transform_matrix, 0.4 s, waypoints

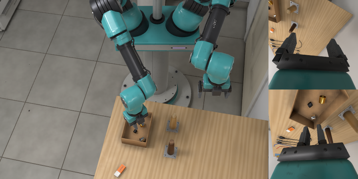R 696 -85 133, 13 10 -99, -58 81 0, 24. L 655 220 338, 0 0 -100, 0 100 0, 94. Camera 1360 -14 1526, -52 -6 -85, -4 100 -4
right matrix: -0.801 -0.585 0.127 0.696 -0.577 0.811 0.095 -0.085 -0.159 0.003 -0.987 0.133; gripper: 0.024
left matrix: -1.000 0.000 0.000 0.655 0.000 1.000 0.000 0.220 0.000 0.000 -1.000 0.338; gripper: 0.094

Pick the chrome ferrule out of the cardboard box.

right matrix: -0.799 -0.585 0.136 0.710 -0.576 0.811 0.104 -0.076 -0.171 0.005 -0.985 0.027
